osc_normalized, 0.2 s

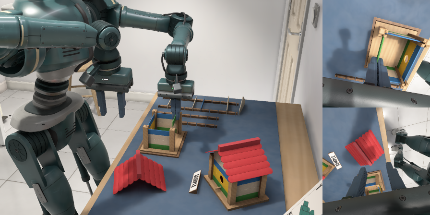R 353 -207 1083, -2 9 -100, -99 -17 0, 40. L 431 54 960, 1 0 -100, -98 -17 -1, 1. Base. Camera 813 -945 1513, -36 82 -44, 92 39 -1

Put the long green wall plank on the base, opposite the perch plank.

[0.000, 0.000, 0.000, 0.000, 0.000, 0.000, 0.26, 0.005, -0.002, -0.032, -0.003, 0.007, 0.000, 1.00, 0.000, 0.000, 0.000]
